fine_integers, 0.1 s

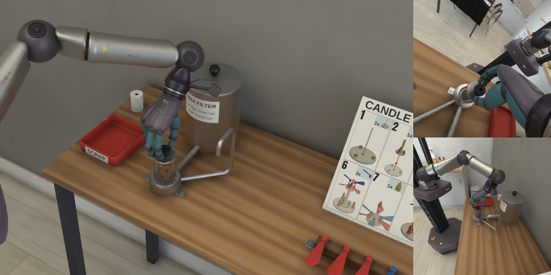R 552 -6 130, 0 0 -100, -90 -44 0, 34, tips 15 22 125, 24 71 125, 7 71 125, -10 40 66, -21 39 59. Base. Camera 97 -1059 1133, 37 67 -64, 89 -45 3
55190,-647,12999,26642,-16583,18,3419,1535,2181,12451,2369,7075,12541,651,7126,12498,-960,4016,6584,-2128,3881,5913,0,0,0

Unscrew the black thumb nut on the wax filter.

55208,-609,13031,26774,-16343,13,2667,1535,2681,12451,2369,6575,12541,651,6726,12498,-964,4030,6589,-2101,3877,5894,3,-6,0
